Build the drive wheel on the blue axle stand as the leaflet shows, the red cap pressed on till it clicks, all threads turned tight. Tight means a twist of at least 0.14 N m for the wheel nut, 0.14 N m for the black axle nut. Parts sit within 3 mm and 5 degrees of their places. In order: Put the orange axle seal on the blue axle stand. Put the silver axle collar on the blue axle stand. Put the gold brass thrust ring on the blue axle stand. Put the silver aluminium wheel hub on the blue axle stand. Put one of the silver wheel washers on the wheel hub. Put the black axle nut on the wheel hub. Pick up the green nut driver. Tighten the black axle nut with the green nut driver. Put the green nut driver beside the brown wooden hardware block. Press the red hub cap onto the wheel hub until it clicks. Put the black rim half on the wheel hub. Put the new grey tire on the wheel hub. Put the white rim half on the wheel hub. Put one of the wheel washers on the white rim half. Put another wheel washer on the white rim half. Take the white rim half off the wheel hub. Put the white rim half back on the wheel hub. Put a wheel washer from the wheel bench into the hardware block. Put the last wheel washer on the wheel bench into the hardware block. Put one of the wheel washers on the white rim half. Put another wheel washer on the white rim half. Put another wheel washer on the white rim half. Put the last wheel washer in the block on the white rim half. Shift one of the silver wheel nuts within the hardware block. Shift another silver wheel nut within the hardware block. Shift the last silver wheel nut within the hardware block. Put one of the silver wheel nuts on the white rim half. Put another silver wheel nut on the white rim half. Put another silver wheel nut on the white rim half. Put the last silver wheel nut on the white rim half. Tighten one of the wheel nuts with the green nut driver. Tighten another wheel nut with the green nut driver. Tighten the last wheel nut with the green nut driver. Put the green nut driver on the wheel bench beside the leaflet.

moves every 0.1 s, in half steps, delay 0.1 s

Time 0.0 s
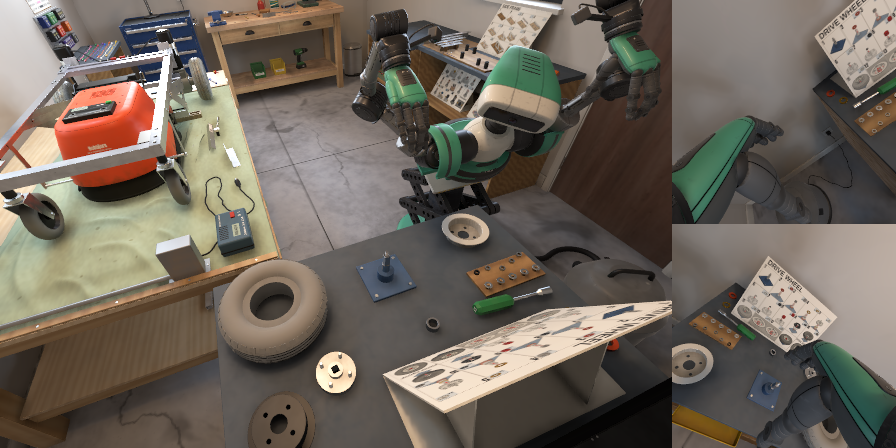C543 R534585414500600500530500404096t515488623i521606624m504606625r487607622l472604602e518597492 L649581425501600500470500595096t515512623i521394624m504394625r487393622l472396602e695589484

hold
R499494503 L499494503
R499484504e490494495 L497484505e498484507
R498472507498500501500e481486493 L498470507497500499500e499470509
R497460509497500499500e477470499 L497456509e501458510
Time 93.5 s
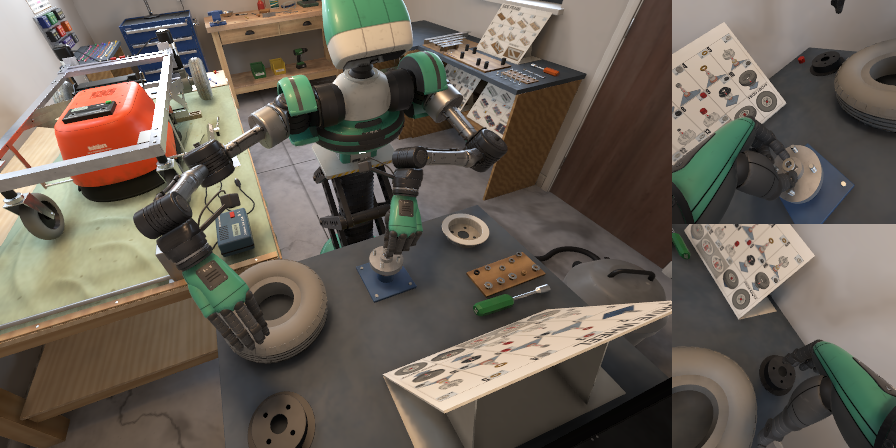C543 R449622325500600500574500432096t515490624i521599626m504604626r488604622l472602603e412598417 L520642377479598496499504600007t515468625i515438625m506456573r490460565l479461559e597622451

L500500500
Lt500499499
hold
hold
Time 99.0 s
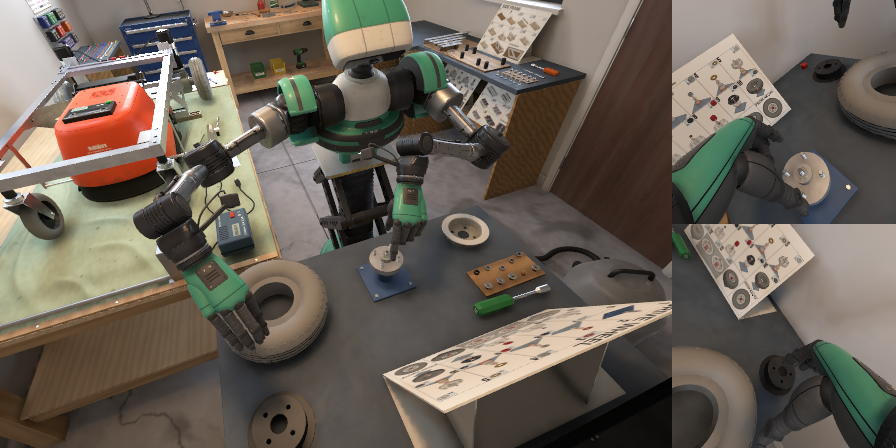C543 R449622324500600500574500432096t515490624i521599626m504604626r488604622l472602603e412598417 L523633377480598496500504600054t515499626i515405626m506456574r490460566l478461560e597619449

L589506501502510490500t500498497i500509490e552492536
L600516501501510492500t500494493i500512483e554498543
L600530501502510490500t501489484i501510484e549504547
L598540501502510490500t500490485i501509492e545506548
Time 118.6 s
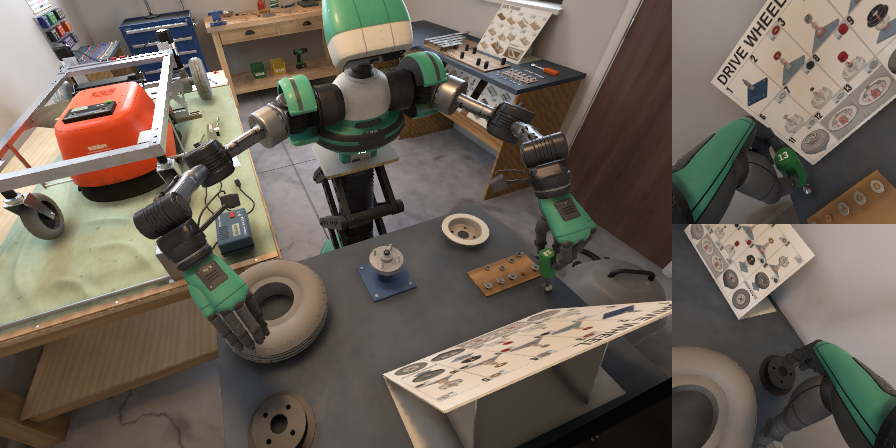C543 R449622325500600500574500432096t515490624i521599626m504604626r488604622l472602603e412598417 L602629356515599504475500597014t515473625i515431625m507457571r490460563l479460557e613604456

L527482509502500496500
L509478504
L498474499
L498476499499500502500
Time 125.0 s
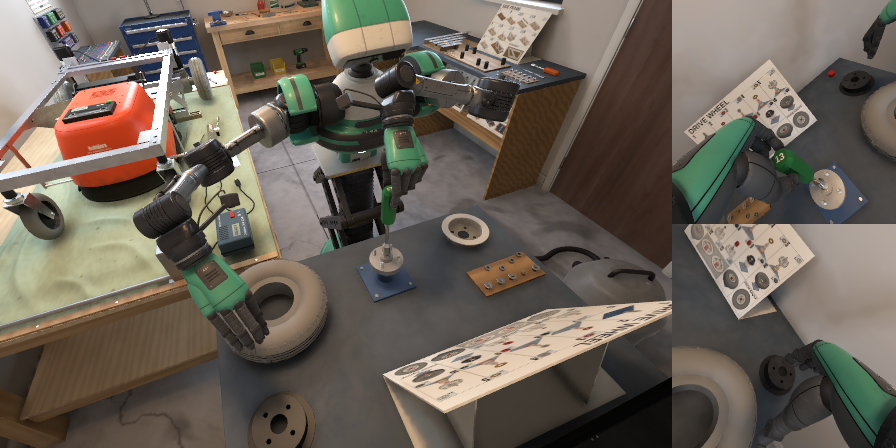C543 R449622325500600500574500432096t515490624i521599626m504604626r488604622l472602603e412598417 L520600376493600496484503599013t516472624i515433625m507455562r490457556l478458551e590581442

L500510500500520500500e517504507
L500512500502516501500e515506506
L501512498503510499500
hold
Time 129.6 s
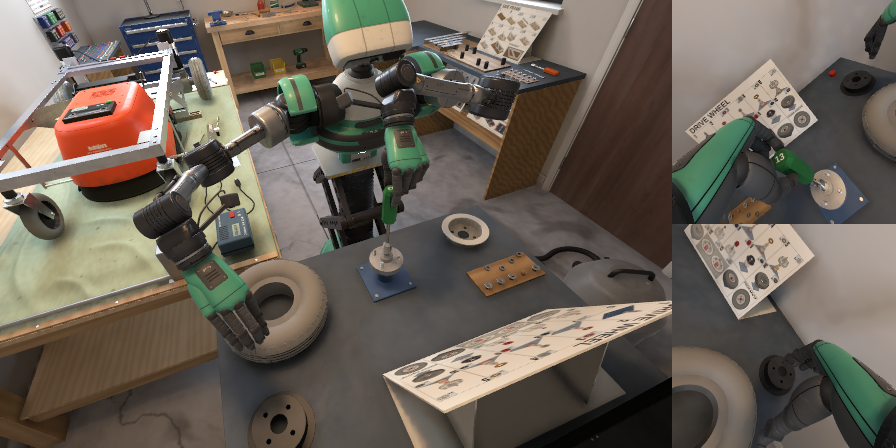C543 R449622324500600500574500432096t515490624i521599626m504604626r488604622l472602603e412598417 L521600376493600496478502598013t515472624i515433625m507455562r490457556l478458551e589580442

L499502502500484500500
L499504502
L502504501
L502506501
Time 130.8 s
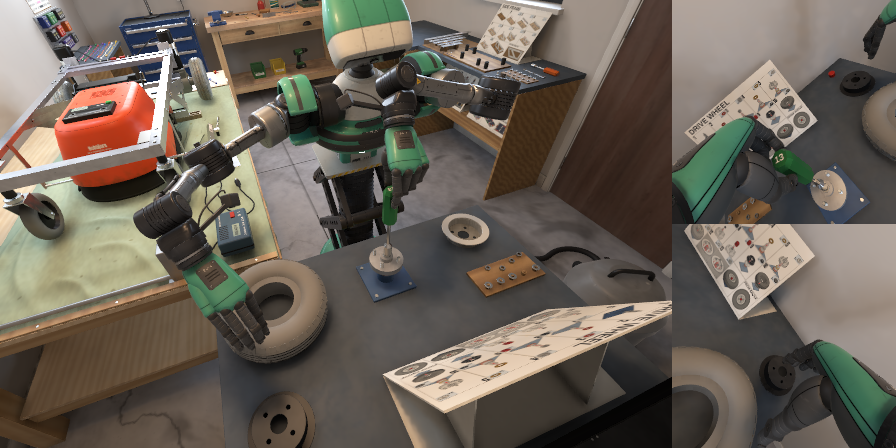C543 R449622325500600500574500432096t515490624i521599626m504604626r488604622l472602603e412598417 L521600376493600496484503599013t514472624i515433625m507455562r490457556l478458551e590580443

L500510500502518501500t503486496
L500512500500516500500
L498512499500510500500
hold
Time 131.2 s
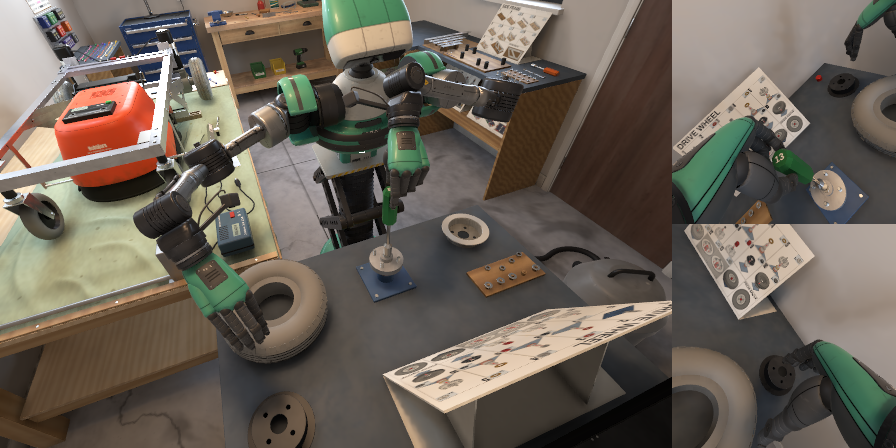C543 R449621325500600500574500432096t515490624i521599626m504604626r488604622l472602603e412598417 L521600376492600496496503600013t516472624i515433625m507455562r490457556l478458551e593582443

hold
hold
L500504500503494499500t500487497
L500498500503484499500
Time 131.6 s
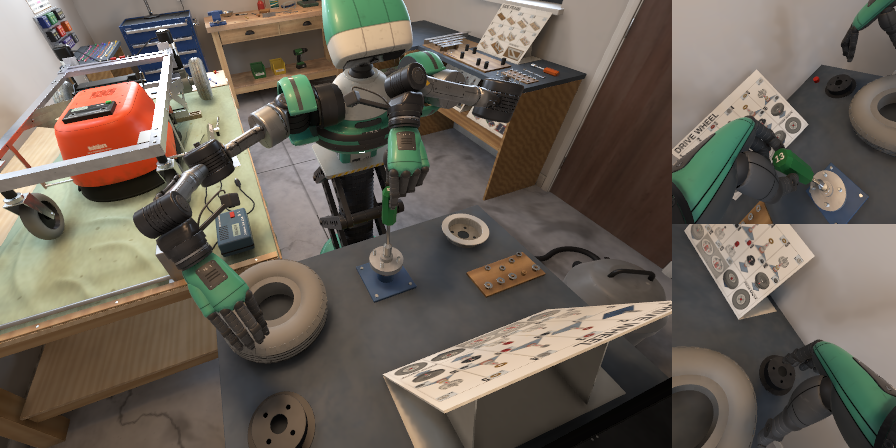C543 R449621325500600500574500432096t515490624i521599626m504604626r488604622l472602603e412598417 L521600376492600496497503600013t516472624i515433625m507455562r490457556l478458551e593582443

L499490502500478500500
L499484502500478500500
L505482498500482500500
L511486494500488500500
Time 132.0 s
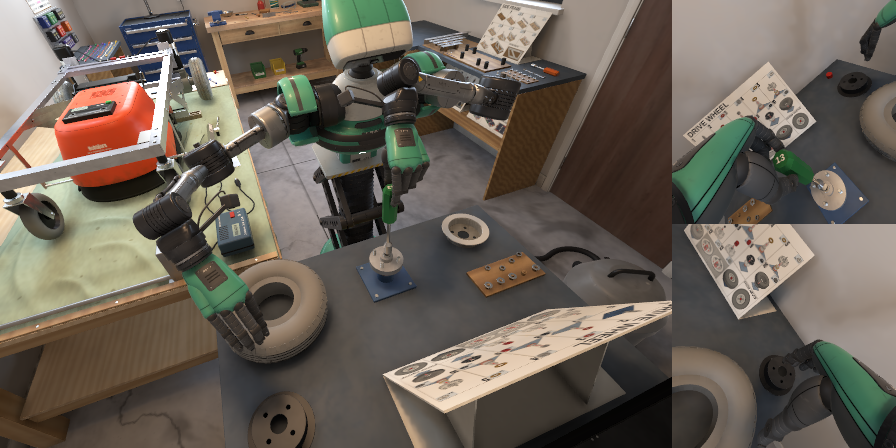C543 R449622324500600500574500432096t515490624i521599626m504604626r488604622l472602603e412598417 L521598375493600496483502598014t515473624i515434625m507455562r490457556l478458551e590580442

L514492493
L517496492
L511498494
hold
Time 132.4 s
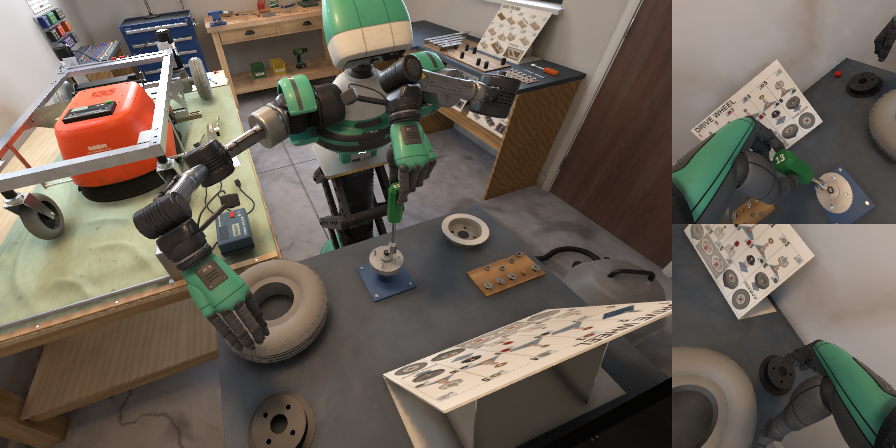C543 R449622324500600500574500432096t515490624i521599626m504604626r488604622l472602603e412598417 L524597374493600496479503598014t515473624i515434625m507455562r490457556l478458551e590579443

hold
hold
hold
L492500508t502485496
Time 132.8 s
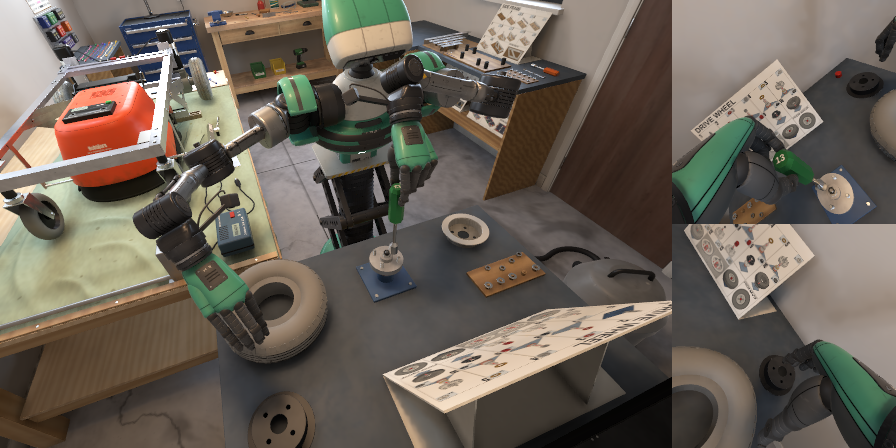C543 R449622324500600500574500432096t515490624i521599626m504604626r488604622l472602603e412598417 L524597374493600496479503598014t515473625i515434625m507455562r490457556l478458551e590579443

L484502513
L483508514500498500500
L489514510
hold
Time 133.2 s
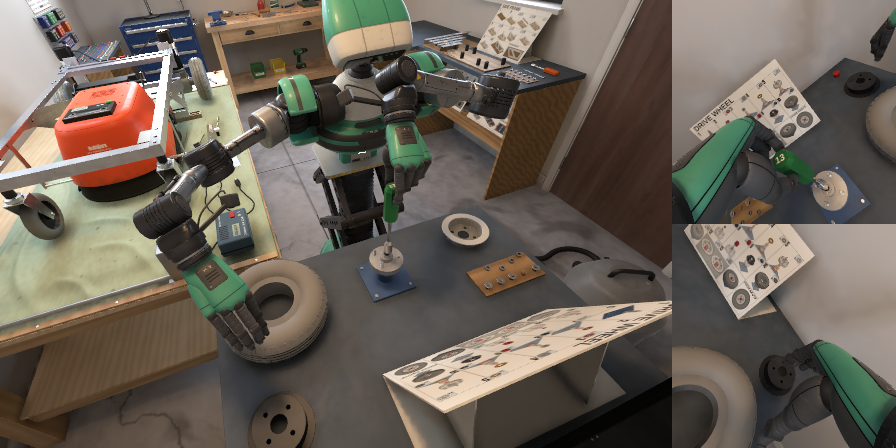C543 R449622324500600500574500432096t515490624i521599626m504604626r488604622l472602603e412598417 L521598376493600496478503598014t515473624i515434625m507455562r490457556l478458551e589579442

L499504502
L500498500
hold
L500498500500498500500
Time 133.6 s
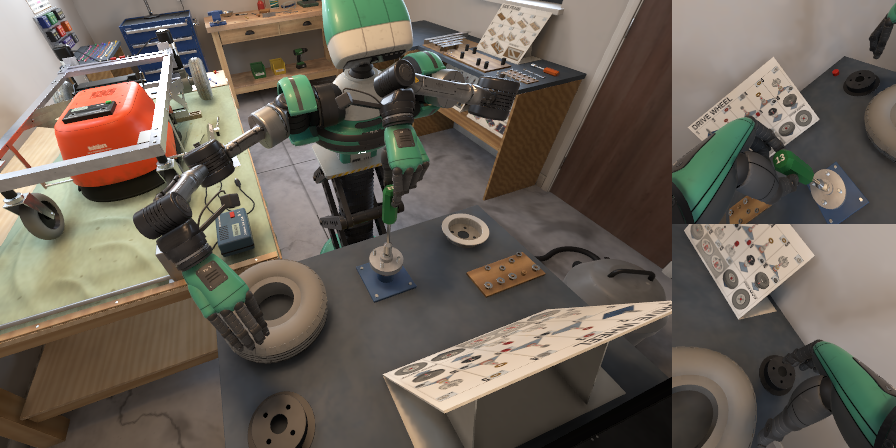C543 R449622324500600500574500432096t515490624i521599626m504604626r488604622l472602603e412598417 L521599376493600496478503598014t515473624i515434625m507455562r490457556l478458551e589580442

L500502500500484500500
L499504502500472500500e484486497
L499506502500478500500
L499506502
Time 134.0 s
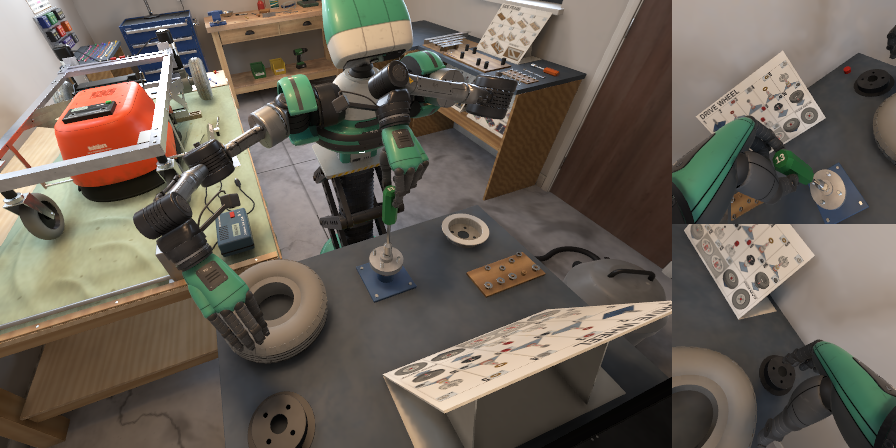C543 R449621324500600500574500432096t515490624i521599626m504604626r488604622l472602603e412598417 L521600376493600495466503594014t515473624i515434625m507455562r490457556l478458551e587579442

L500508500500506500500
L500508500500516500500
L501508498500520500500
L500506500501520498500
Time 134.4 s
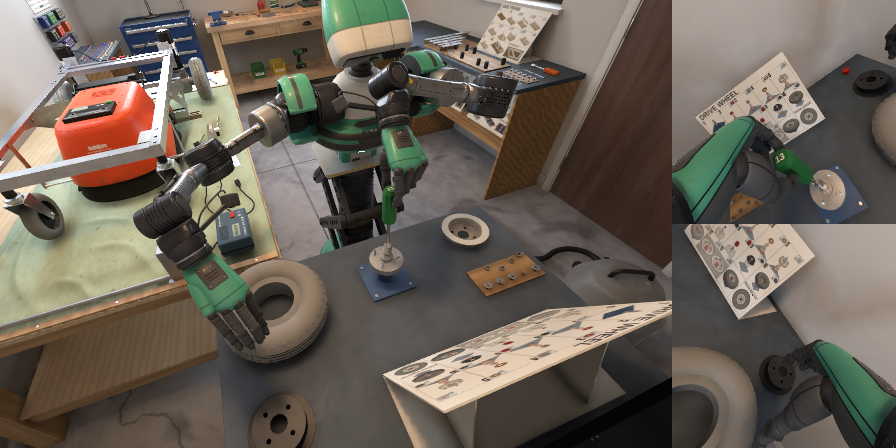C543 R449622325500600500574500432096t515490624i521599626m504604626r488604622l472602603e412597417 L521600376493600494471503596013t516472624i515433625m507455562r490457556l478458551e588579442

L500506500503520499500
L500508500502522501500
L501508498500522500500
L502508501500520500500
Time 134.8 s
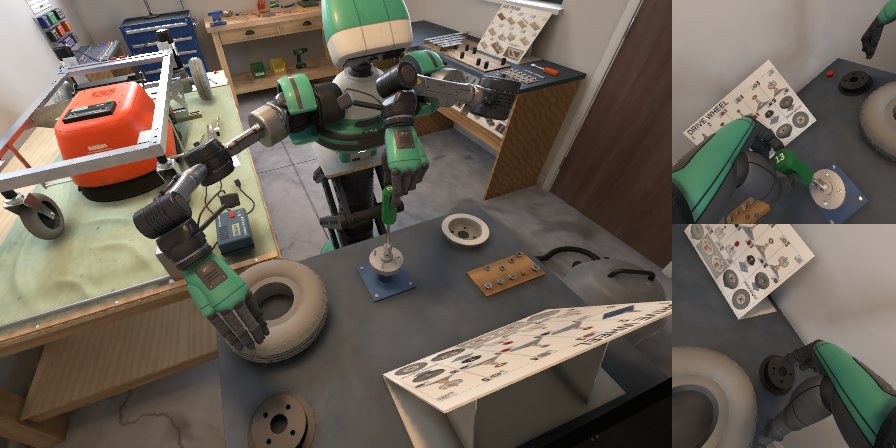C543 R449622325500600500574500432096t515490624i521599626m504604626r488604622l472602603e412597417 L521600376492600496485503599013t516472624i515433625m507455562r490457556l478458551e590580443

L500510500500518500500
L498512499500516500500
hold
L500512500503504499500
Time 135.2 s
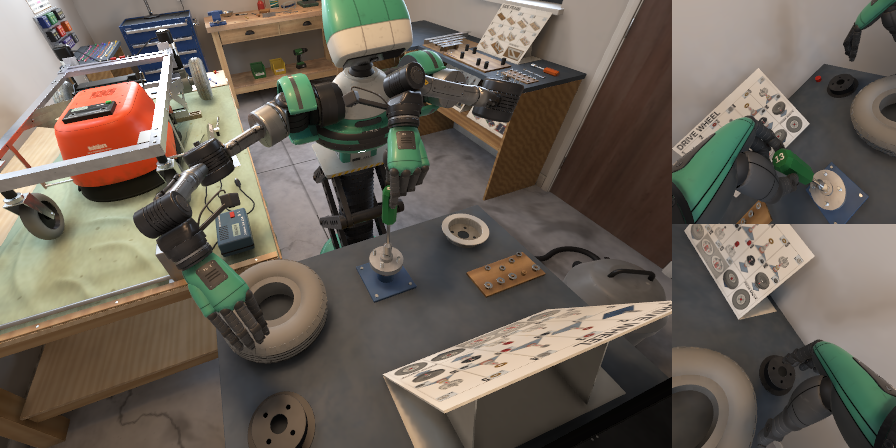C543 R449621325500600500574500432096t515490624i521599626m504604626r488604622l472602603e412597417 L521600376492600496497504600013t516472624i515433625m507455562r490457556l478458551e593582443

hold
hold
L501504498
L501500498
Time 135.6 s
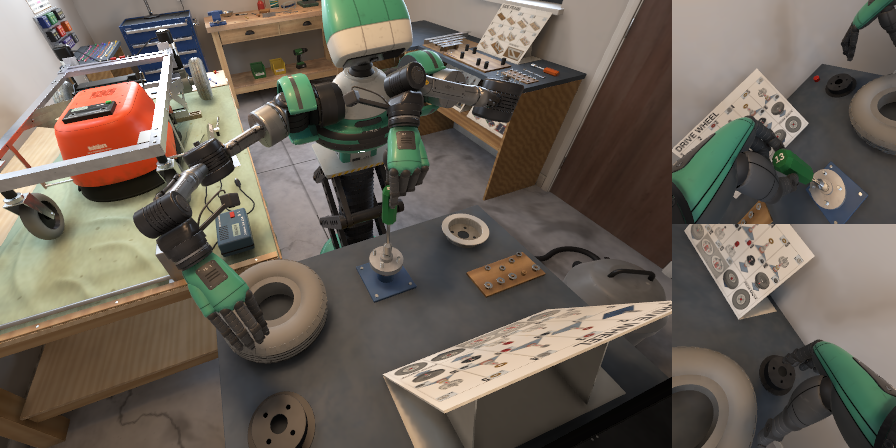C543 R449621325500600500574500432096t515490624i521599626m504604626r488604622l472602603e412597417 L521600376492600497497503600013t516472624i515433625m507455562r490457556l478458551e593582443

L501496498
L498494499500500500500
L497494501500490500500
L499496502500476500500
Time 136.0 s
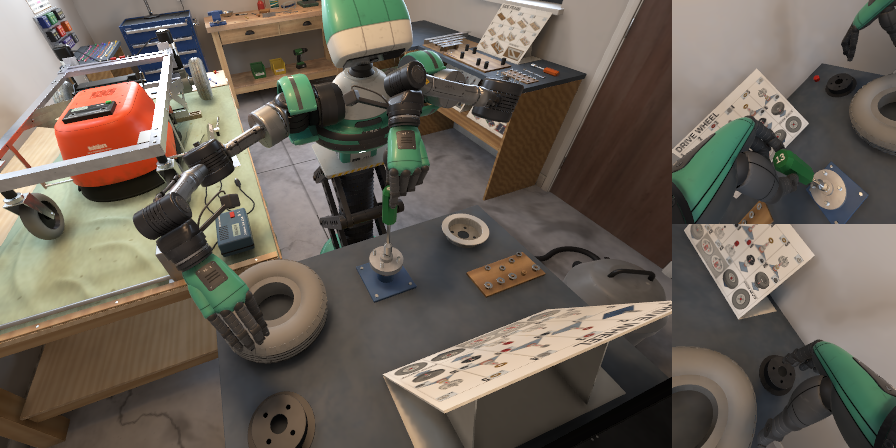C543 R449622324500600500574500432096t515490624i521599626m504604626r488604622l472602603e412597417 L521600376492600497496502600013t516473624i515433625m507455562r490457556l478458551e592582443

L499498502500468500500
L500500500500466500500
L500500500500468500500e480480496
L500500500500474500500
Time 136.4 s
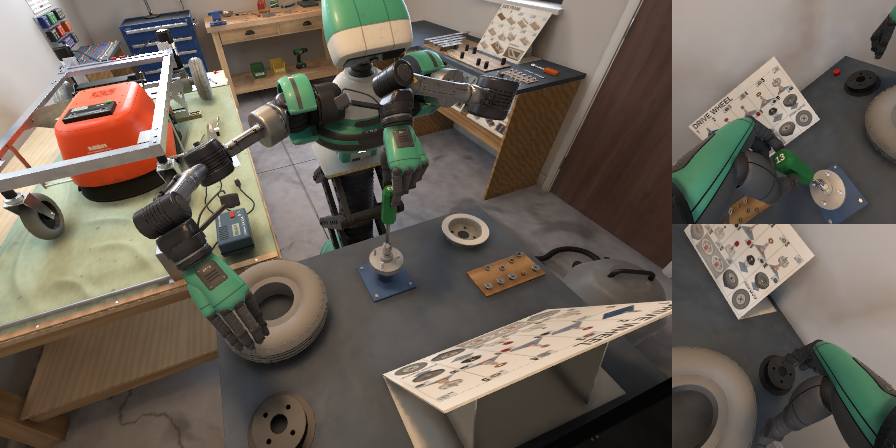C543 R449622324500600500574500432096t515490624i521599626m504604626r488604622l472602603e412597417 L521600376493600496474502597013t516473624i515433625m507455562r490457556l478458551e589580442

L499500502500484500500t500486496i502515495
L499504502
L502504501
L502506501500502500500
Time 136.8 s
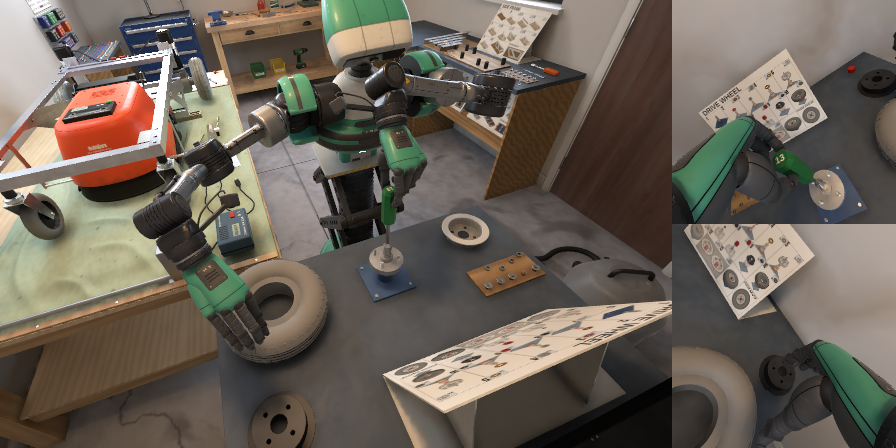C543 R449622324500600500574500432096t515490624i521599626m504604626r488604622l472602603e412597417 L520600376493600495465503594014t515473624i515434625m507455562r490457556l478458551e586578442

L500506500500508500500
L500506500501516498500
L500506500501520498500
L500506500500520500500
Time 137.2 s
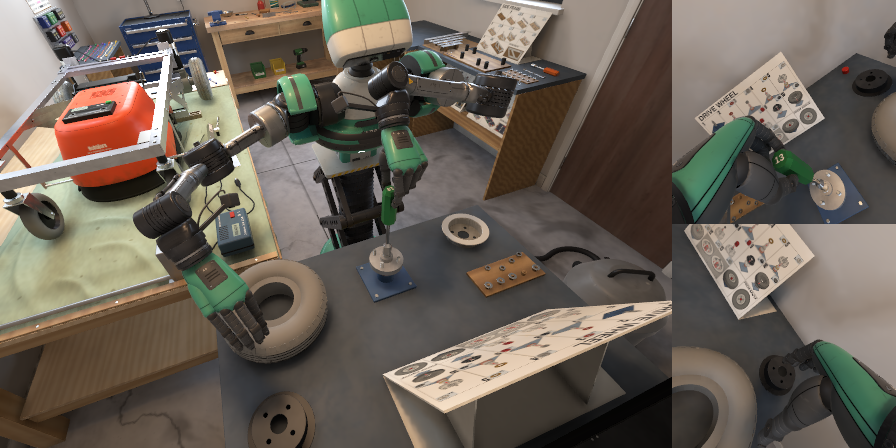C543 R449622325500600500574500432096t515490624i521599626m504604626r488604622l472602603e412597417 L521600376494600495472503596014t515473624i515434625m507455562r490457556l478458551e587579442

L500506500500520500500
L501506498500520500500
L501506498500520500500
L500508500500520500500
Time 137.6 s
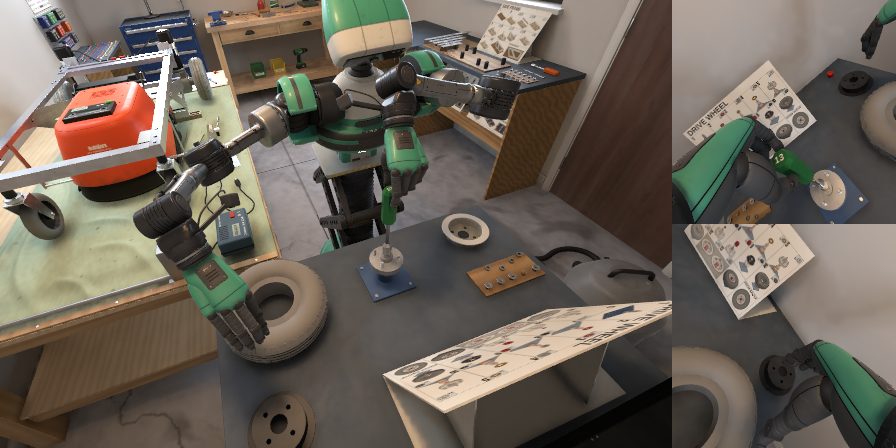C543 R449622325500600500574500432096t515490624i521599626m504604626r488604622l472602603e412597417 L520600376493600496485503599014t515473624i515434625m507455562r490457556l478458551e590580443

L502508501500518500500
L500510500500516500500
hold
hold
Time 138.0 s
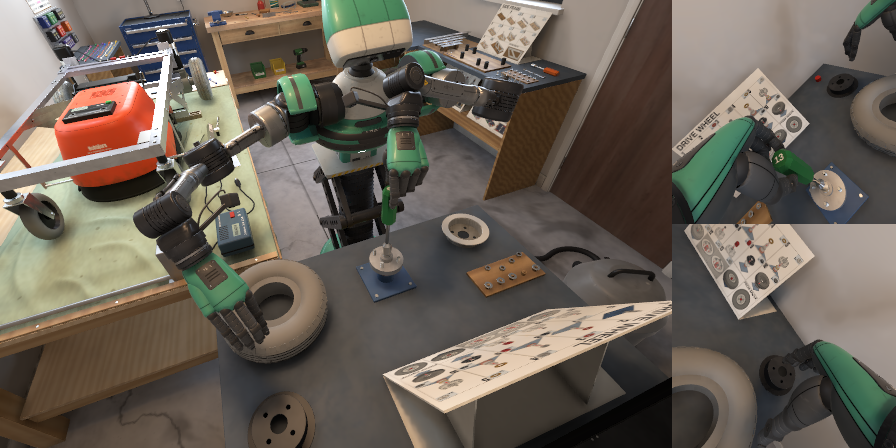C543 R449621325500600500574500432096t515490624i521599626m504604626r488604622l472602603e412597417 L520600376492600496497503600013t515473624i515434625m507455562r490457556l478458551e592582443

hold
L500504500
L502498501
L503496499
L503494499
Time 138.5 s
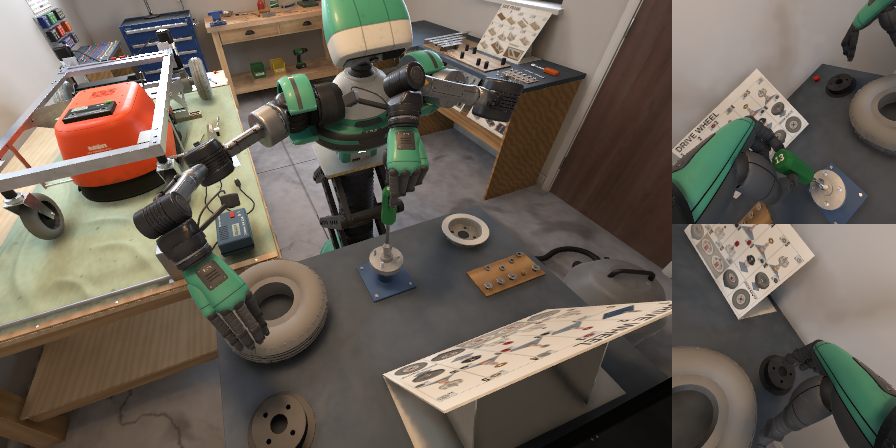C543 R449622324500600500574500432096t515490624i521599626m504604626r488604622l472602603e412597417 L520600376492600497497503600014t515473624i515434625m507455562r490457556l478458551e593582443

L501494503500490500500
L500494504500478500500
L499498502500468500500
L500500500500466500500
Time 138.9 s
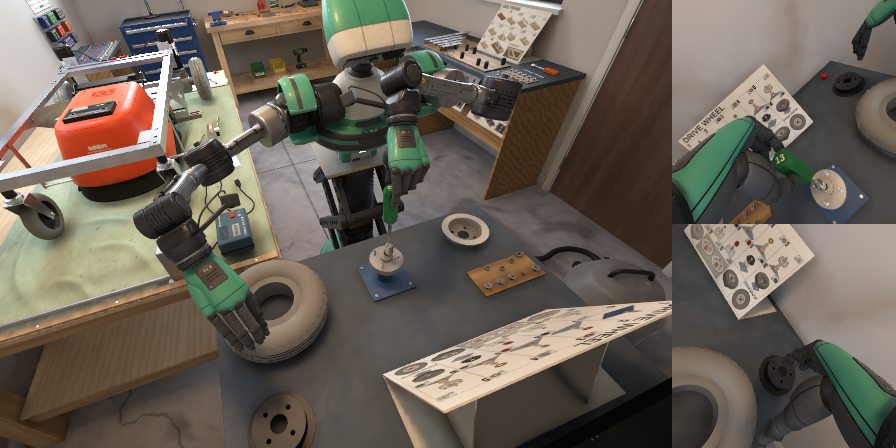C543 R449622324500600500574500432096t515490624i521599626m504604626r488604622l472602603e412597417 L521599376493600496487503599014t515473624i515434625m507455562r490457556l478458551e592581443

L500500500500468500500
L499500502500472500500
hold
L499502502t502486497e499490502
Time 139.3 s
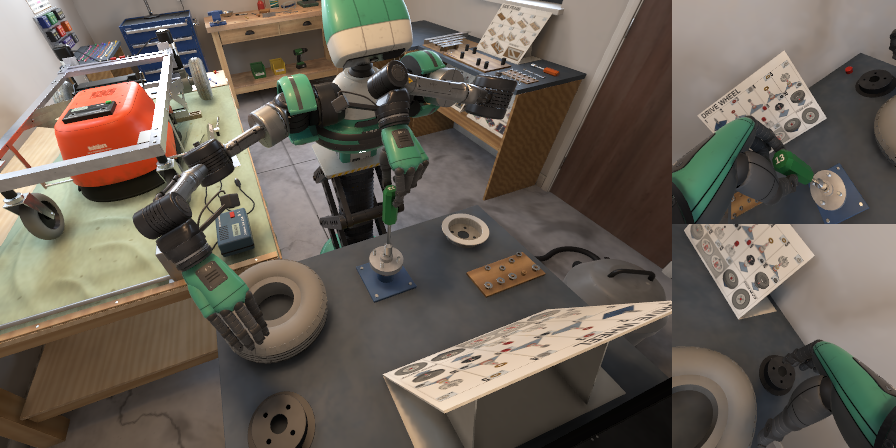C543 R449622324500600500574500432096t515490624i521599626m504604626r488604622l472602603e412597417 L521600376493600495466503594014t515473624i515434625m507455562r490457556l478458551e587579442

L502504501e500494500
L502506501
L500506500500508500500
L500506500500514500500
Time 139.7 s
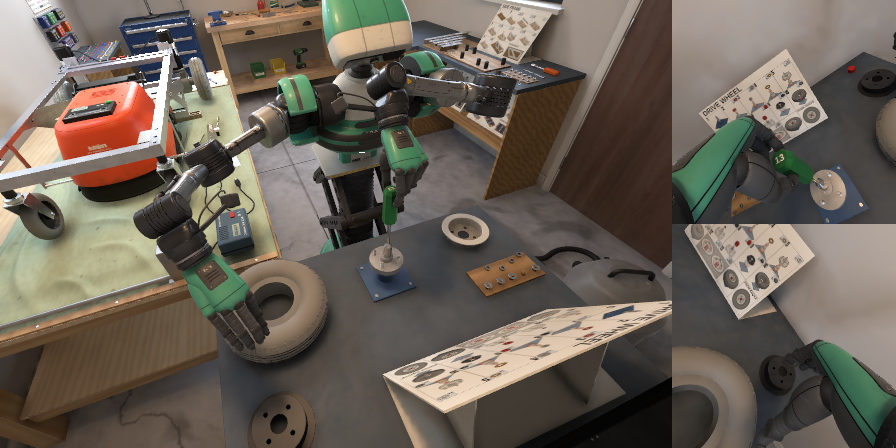C543 R449622325500600500574500432096t515490624i521599626m504604626r488604622l472602603e412598417 L521600376493600494466503594014t515473624i515434625m507455562r490457556l478458551e587578442

L500506500500518500500
L500506500501520498500
L501506498501520498500
L500506500500520500500
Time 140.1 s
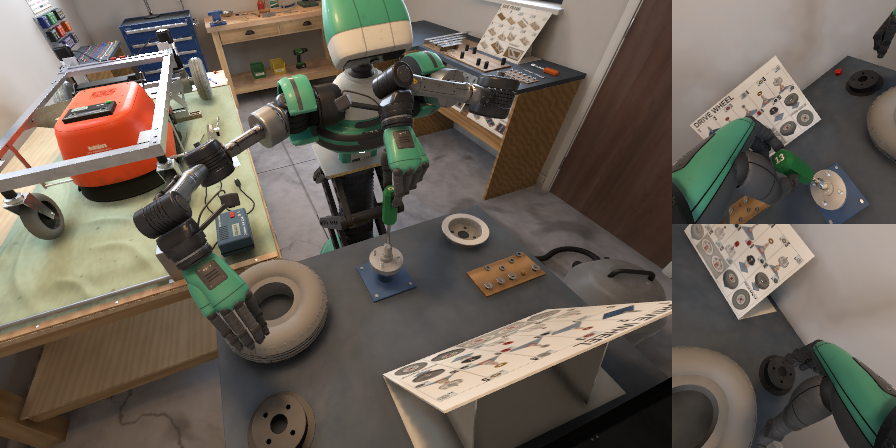C543 R449621325500600500574500432096t515490624i521599626m504604626r488604622l472602603e412598417 L521600376493600495478503598014t516473624i515434625m507455562r490457556l478458551e589579442

L500506500502520501500
L500508500502520501500
L500510500500520500500
L500510500500516500500
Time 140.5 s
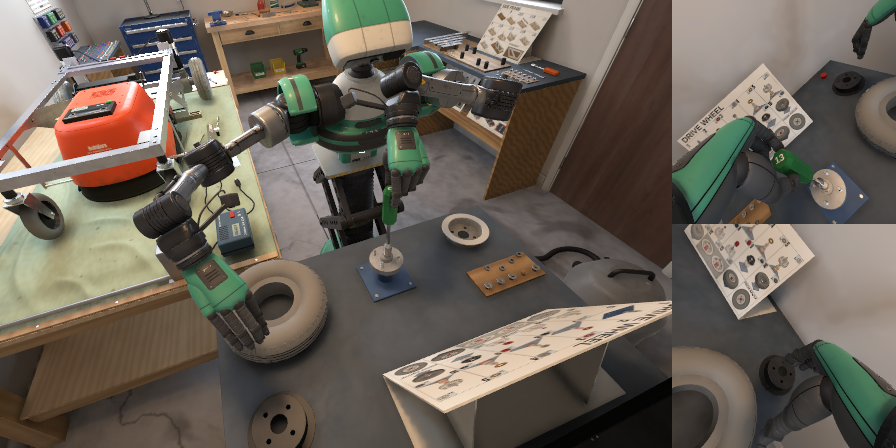C543 R449622325500600500574500432096t515490624i521599626m504604626r488604622l472602603e412598417 L521600376492600497491503600014t516473624i515434625m507455562r490457556l478458551e592581443

L500510500500510500500
hold
hold
L500504500503492499500
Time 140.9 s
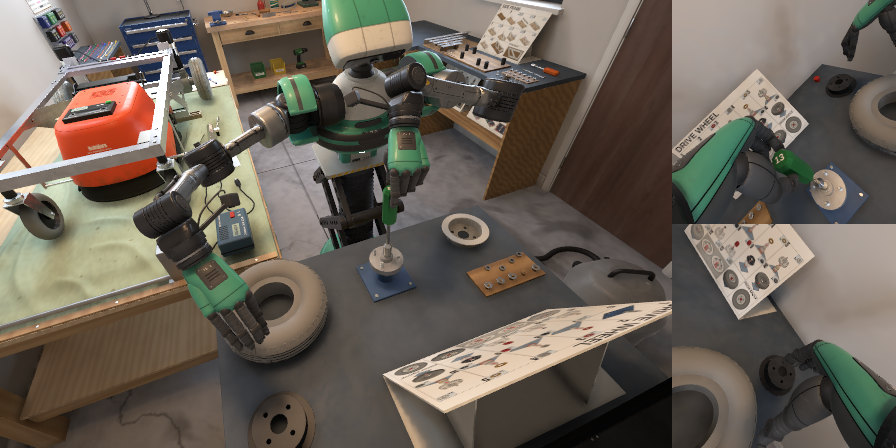C543 R449621325500600500574500432096t515490624i521599626m504604626r488604622l472602603e412598417 L521600376492600496497503600014t516473624i515434625m507455562r490457556l478458551e593582443

L500496500503484499500
L500488500500478500500
L500482500500476500500
L505484498500482500500t500485496i502514496
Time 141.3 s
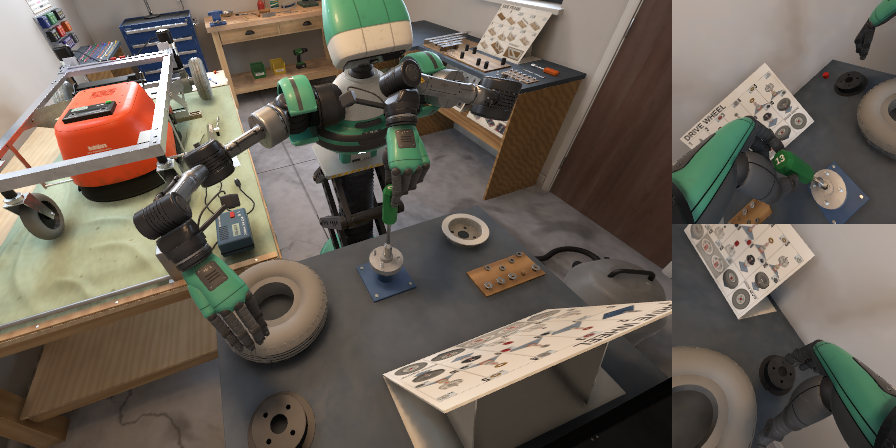C543 R449622324500600500574500432096t515490624i521599626m504604626r488604622l472602603e412598417 L521599376493600496486503599014t515473625i515434625m507455562r490457556l478458551e591581443

L511488496500490500500
L516494494
L517496492500498500500
L511498494
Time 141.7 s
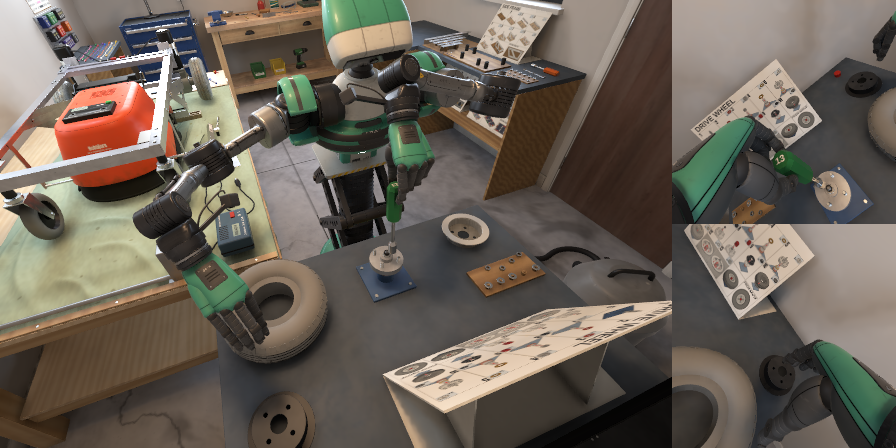C543 R449622324500600500574500432096t515490624i521599626m504604626r488604622l472602603e412598417 L523597375493600496479502598014t515473625i515434625m507455562r490457556l478458551e590579443

hold
hold
hold
hold
L501498503500488500500e494490499
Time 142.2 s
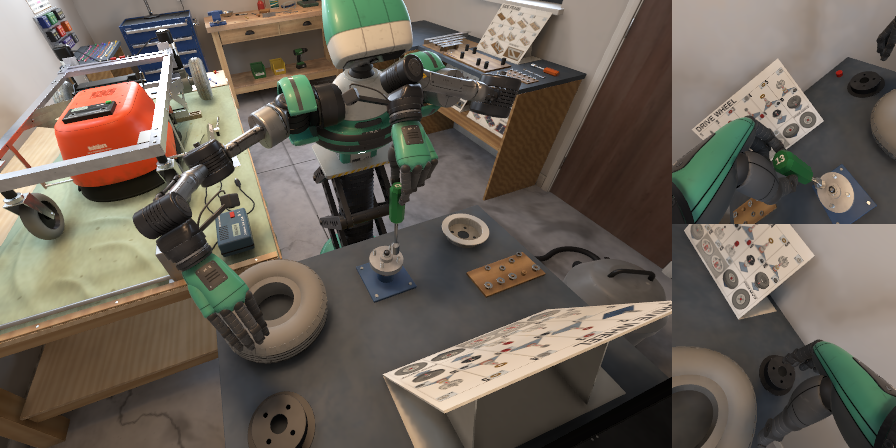C543 R449622324500600500574500432096t515490624i521599626m504604626r488604622l472602603e412598417 L524597374493600496478502598014t514473624i515434625m507455562r490457556l478458551e590579443

L498498504500476500500
L497498507500468500500
L495500507500466500500e476476496
L498498506500468500500e480464502
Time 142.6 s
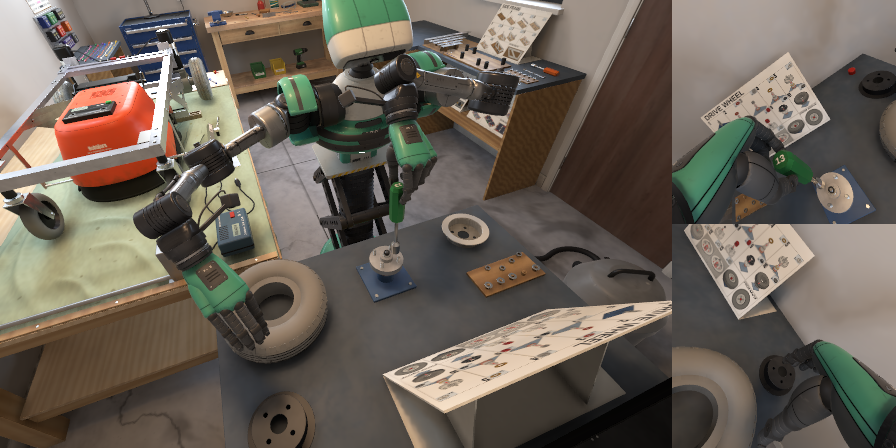C543 R449622324500600500574500432096t515490624i521599626m504604626r488604622l472602603e412598417 L524597375493600495465502594014t514473624i515434625m507455562r490457556l478458551e588577442

Re499500502 L498498506500472500500e481462505
L500496504500484500500
hold
hold
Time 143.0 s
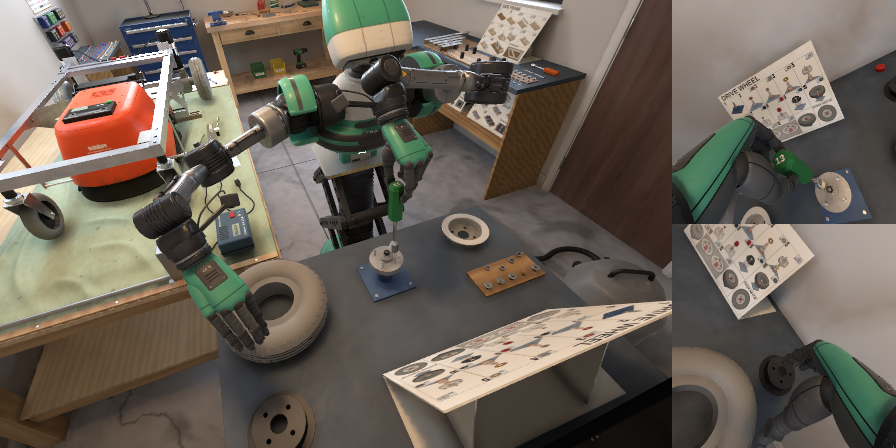C543 R449622324500600500574500432096t515490624i521599626m504604626r488604622l472602603e412598417 L524597375495600493448503585014t514473624i515434625m507455562r490457556l478458551e584571443

L500500500500500500500
hold
L497498501
L488498503500506500500
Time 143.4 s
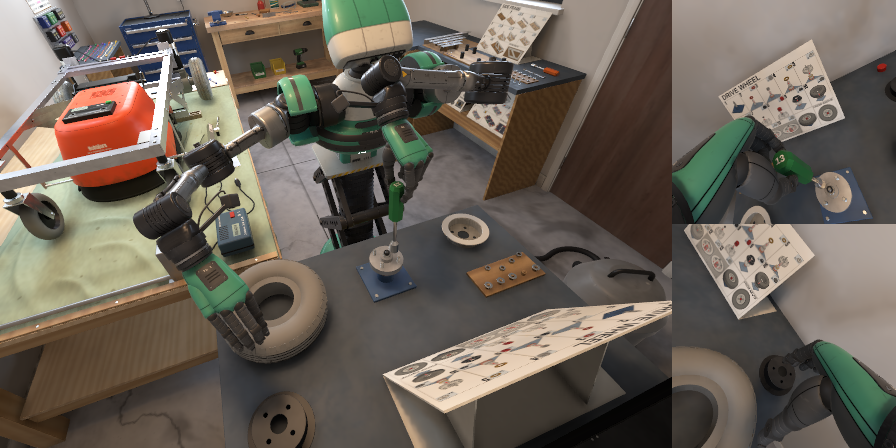C543 R449622324500600500574500432096t515490624i521599626m504604626r488604622l472602603e412598417 L524597375495600494448503585014t514473624i515434625m507455562r490457556l478458551e584571443

L480500507500512500500
L482508505500512500500t502485496
L489514504500508500500
L495512502
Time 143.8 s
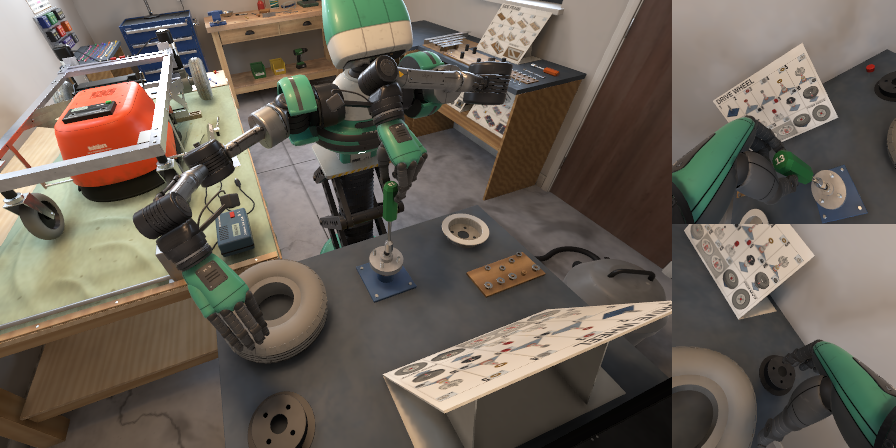C543 R449622324500600500574500432096t515490624i521599626m504604626r488604622l472602603e412598417 L521598376494600494453503588014t515473624i515434625m507455562r490457556l478458551e584572443

hold
hold
hold
L502502501500484500500e488492497
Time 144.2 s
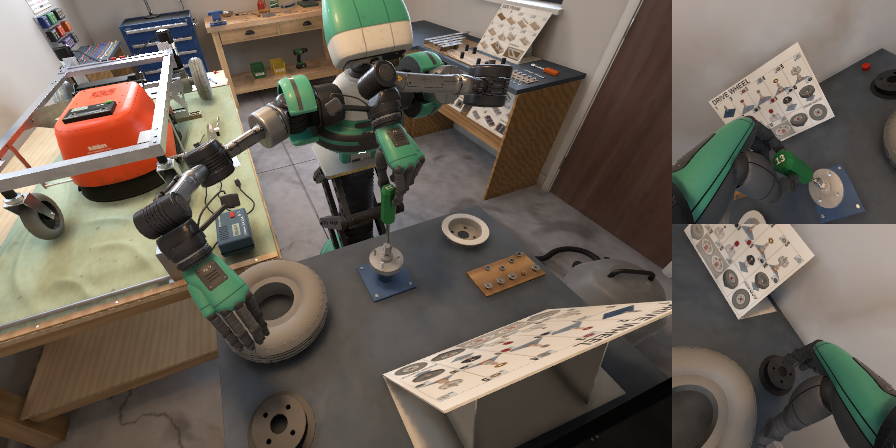C543 R449622324500600500574500432096t515490624i521599626m504604626r488604622l472602603e412598417 L520599376494600494454502589014t515473625i515434625m507455562r490457556l478458551e584572442

L503504499500472500500e475482498
L500504500500478500500e480480500
L500506500e492484503
L500506500500506500500e507492505
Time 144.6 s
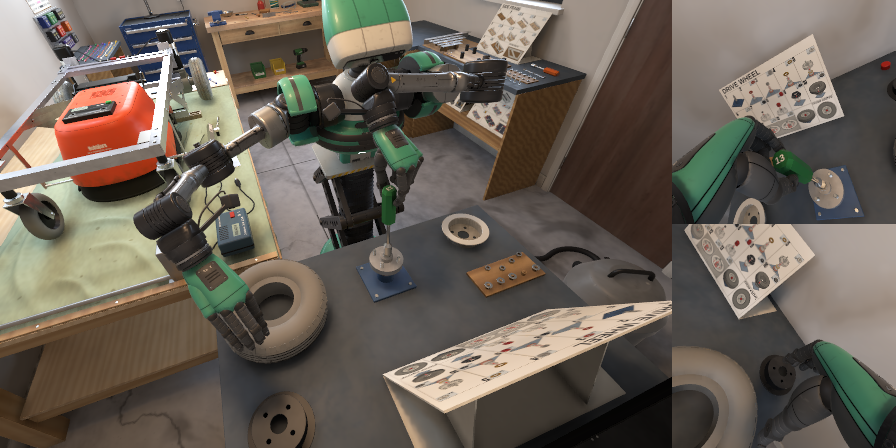C543 R449622325500600500574500432096t515490624i521599626m504604626r488604622l472602603e412598417 L520600376495600493443503582014t515473624i515434625m507455562r490457556l478458551e581570442

L502506501500514500500
L502506501500520500500
L500506500500520500500
L500506500500520500500
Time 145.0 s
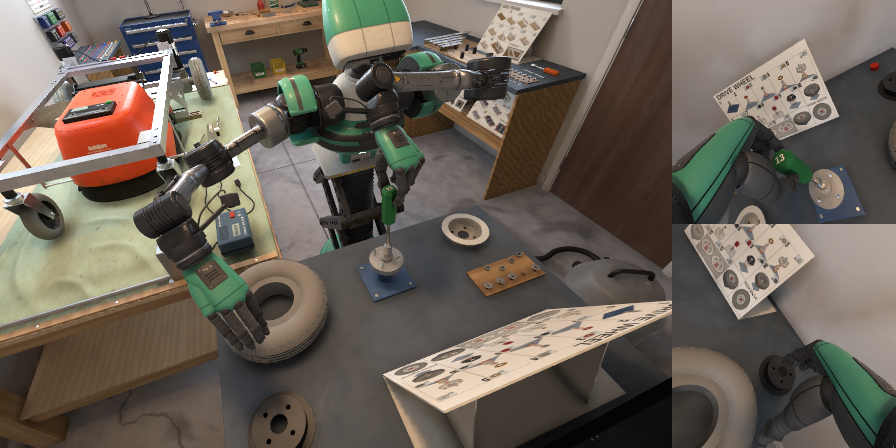C543 R449621325500600500574500432096t515490624i521599626m504604626r488604622l472602603e412598417 L520600376494600493451503587014t515473624i515434625m507455562r490457556l478458551e583569443

L500506500501520498500
L500506500501522498500
L500508500500520500500
L500510500500518500500
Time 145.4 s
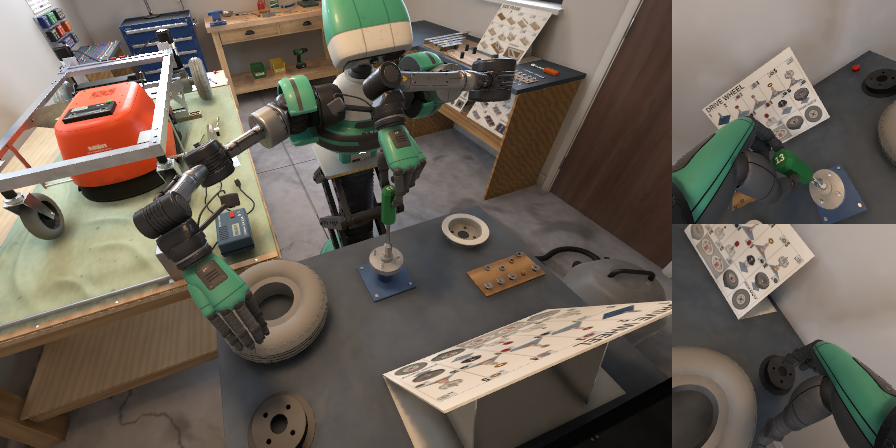C543 R449622325500600500574500432096t515490624i521599626m504604626r488604622l472602603e412598417 L520600376494600494464503593014t515473624i515434625m507455562r490457556l478458551e586570444

L502510501502516501500
hold
hold
L498510499501502498500
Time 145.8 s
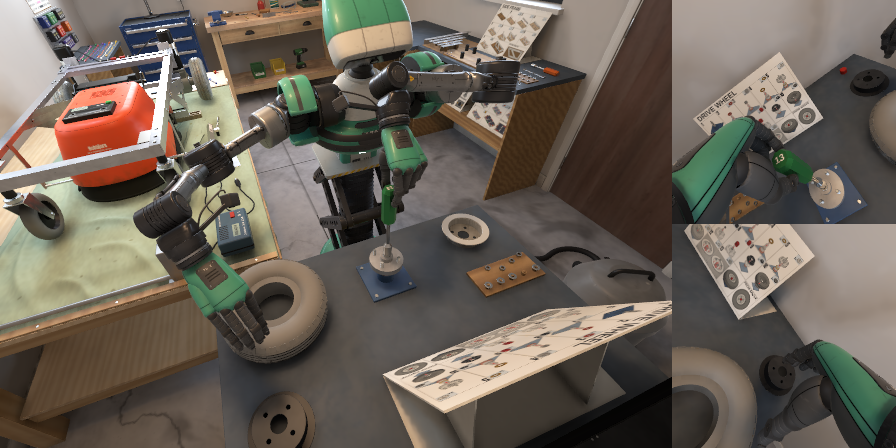C543 R449621325500600500574500432096t515490624i521599626m504604626r488604622l472602603e412598417 L520600376493600495471503596013t515473624i515434625m507455562r490457556l478458551e589572444

hold
L500510500
L503508499502494501500
L504506500502484501500
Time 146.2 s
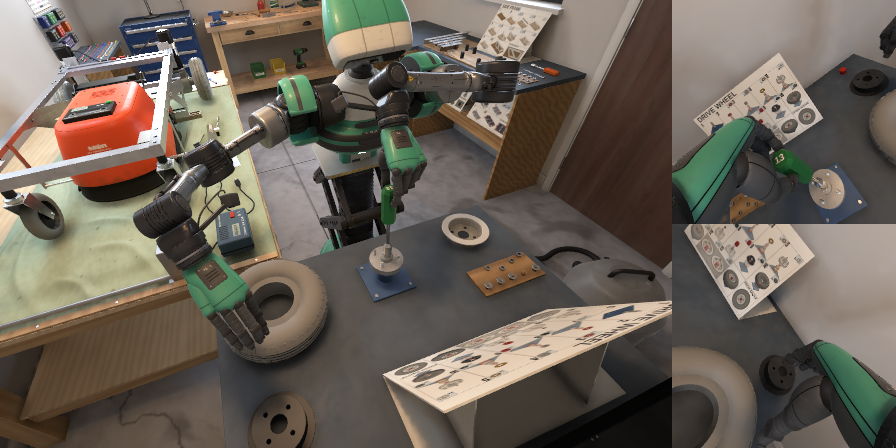C543 R449621325500600500574500432096t515490624i521599626m504604626r488604622l472602603e412598417 L520600376493600495471503596013t515473624i515434625m507455562r490457556l478458551e589572444

L501506498500476500500
L497506497501470498500e472486494
L494506498501466498500
L493506501503466499500
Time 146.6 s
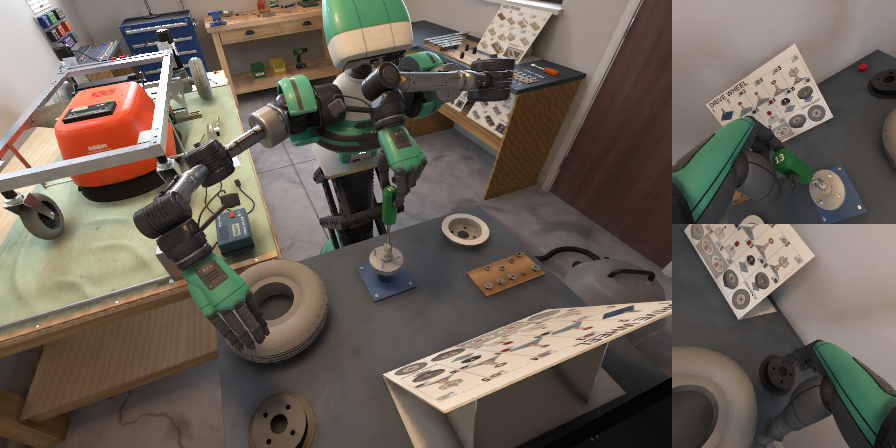C543 R449621325500600500574500432096t515490624i521599626m504604626r488604622l472602603e412598417 L521600376494600494454503589014t515473624i515434625m507455562r490457556l478458551e586570444

L497506503502470501500
L500506504500478500500
L503506503500498500500
L506506502500520500500
